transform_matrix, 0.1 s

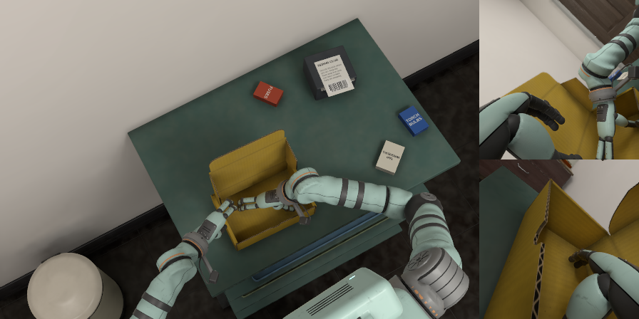R 465 -110 777, 2 2 -100, 60 80 3, 81, tips 13 -32 88, 18 110 90, 3 111 91. L 461 4 939, 18 -52 -83, -36 76 -55, 44, tips 12 -11 104, 17 -67 106, 4 -68 106. Base. Camera 37 166 2469, 33 -16 -93, -56 -82 -5
right matrix: -0.801 0.598 0.018 0.465 0.598 0.801 0.020 -0.110 -0.003 0.027 -1.000 0.777; gripper: 0.081; thumb: 0.013 -0.032 0.088; index: 0.018 0.110 0.090; middle: 0.003 0.111 0.091
left matrix: -0.917 -0.357 0.178 0.461 -0.395 0.755 -0.522 0.004 0.052 -0.550 -0.834 0.939; gripper: 0.044; thumb: 0.012 -0.011 0.104; index: 0.017 -0.067 0.106; middle: 0.004 -0.068 0.106
base: 0.000 0.000 0.000

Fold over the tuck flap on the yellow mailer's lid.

right matrix: -0.797 0.604 0.009 0.464 0.604 0.797 0.018 -0.111 0.004 0.020 -1.000 0.766; thumb: 0.017 -0.026 0.094; middle: 0.002 0.097 0.098
left matrix: -0.844 -0.491 0.215 0.462 -0.525 0.679 -0.512 -0.015 0.106 -0.545 -0.832 0.972; index: 0.018 -0.068 0.106; middle: 0.003 -0.068 0.105
